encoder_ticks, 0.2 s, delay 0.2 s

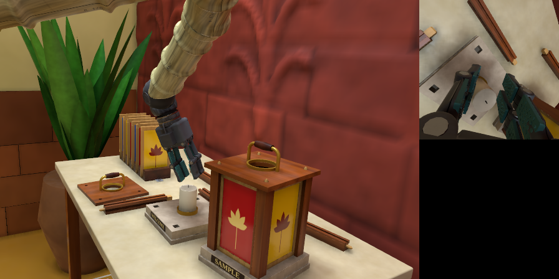R joints 109 24 52 117 73 68 60, 682 -59 898, 33 -20 -92, 51 -78 35, 39. Torso joints 688. Base. Camera 223 -915 1233, 50 83 -24, 86 -51 5
3292,2323,2643,3374,2874,2827,2735,39,688,0,0,2048

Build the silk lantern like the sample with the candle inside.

3281,2245,2640,3262,3004,2870,2497,39,688,0,0,2048
